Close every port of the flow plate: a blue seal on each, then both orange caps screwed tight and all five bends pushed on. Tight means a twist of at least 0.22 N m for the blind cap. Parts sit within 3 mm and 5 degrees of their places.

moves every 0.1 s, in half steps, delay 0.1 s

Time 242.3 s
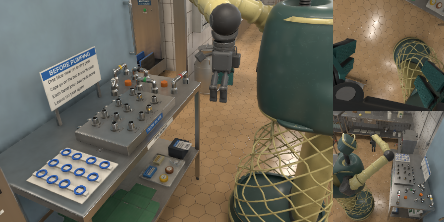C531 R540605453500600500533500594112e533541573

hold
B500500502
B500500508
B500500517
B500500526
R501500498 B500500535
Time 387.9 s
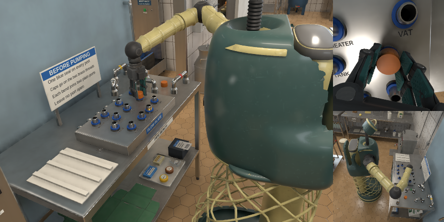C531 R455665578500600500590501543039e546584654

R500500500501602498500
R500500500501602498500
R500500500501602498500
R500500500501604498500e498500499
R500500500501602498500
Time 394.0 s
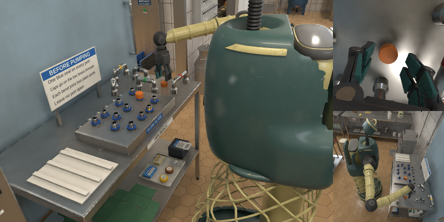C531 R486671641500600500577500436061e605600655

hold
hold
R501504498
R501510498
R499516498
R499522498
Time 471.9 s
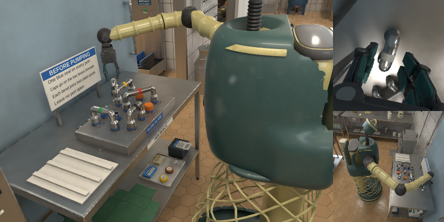C531 R411660629500600500599500510050e529589649

R501532498
R501536498
R501530498
R501520498
hold
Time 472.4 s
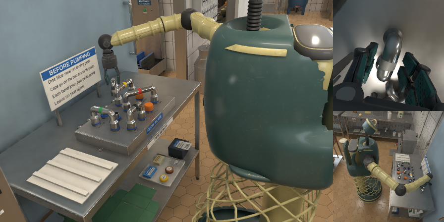C531 R411668629500600500599500510050e528592649

hold
R498498499500500500466
hold
hold
hold
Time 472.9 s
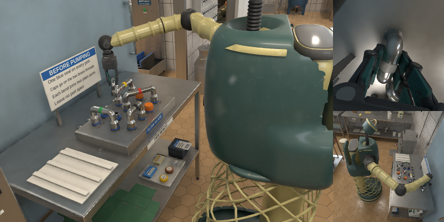C531 R411669629500600500599500510027e528592649

R501498498
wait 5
R501496498
hold
hold
R501480498
R501458498
R499426498
R499400496
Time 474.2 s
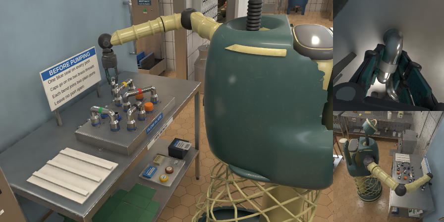C531 R411665629500600500599500510027e529591649

R499384496e504468499
R501384498
R504388501
R513392500500504500500
R544414499500522500500
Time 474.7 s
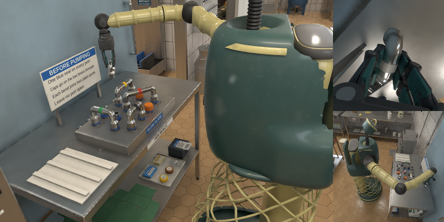C531 R412635629500600500600500510027e531579649

R577442500500544500500
R598470494500556500500
R598488479498560499500
R571496456499562498500e556508515
R540498437499562498500e518502503
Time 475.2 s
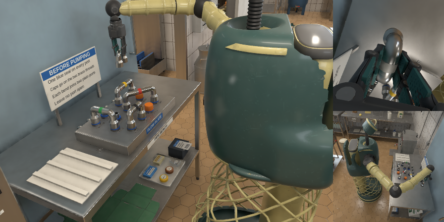C531 R431624627499600500596501472027e548578653

R515498415501562498500e490496497
R501496398501560498500
R496496388500560500500
R494496386500560500500
R494496388498558499500
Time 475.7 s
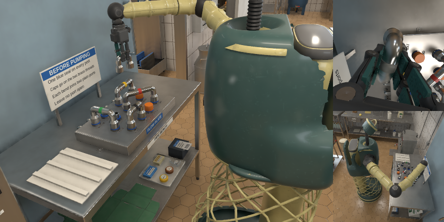C531 R436624604500600501565500424027e545576652

R492498387498558499500e444478477
R490498385500560500500e437478473
R490496385500558500500e436476471
R492496385499558502500e437472467
R492498385499560502500e434470462
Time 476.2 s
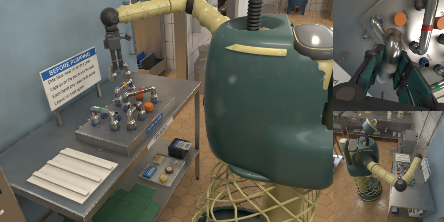C531 R433624574501600501515500401027e530569646

R492498387500560500500e431470457
R493500389498556499500
R494516407498548499500
R497538432500538500500
R498570464500520500500
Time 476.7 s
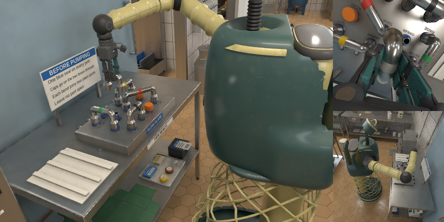C531 R431627544500600500461501408027e509562633

R500590485e476540497
R501574498
R502548501
R500520500
R500504500
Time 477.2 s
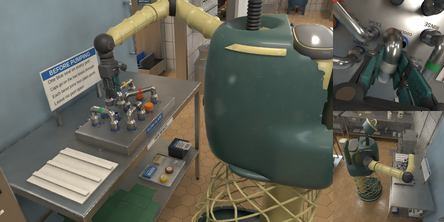C531 R431645541501600500456500410027e506569633

hold
hold
hold
R496498493
R487498486
